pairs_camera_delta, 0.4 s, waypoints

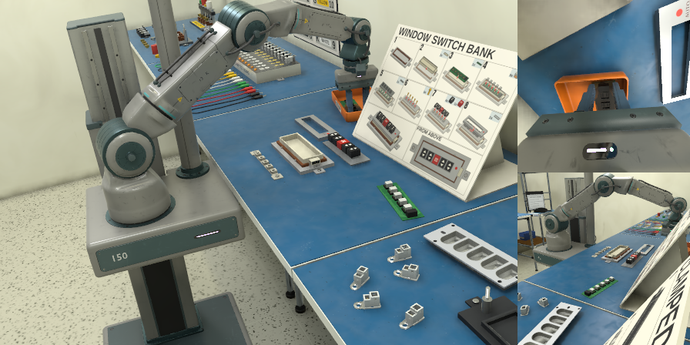R 279 -174 1564, 13 89 45, -99 15 -3, 32. Base. Camera 601, -12 -89 -45

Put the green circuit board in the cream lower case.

position x=-20 y=-28 z=-18 rotation rx=-0.1 ry=+0.1 rz=-0.1 | base forward=+0 left=+0 turn_left=+0.0
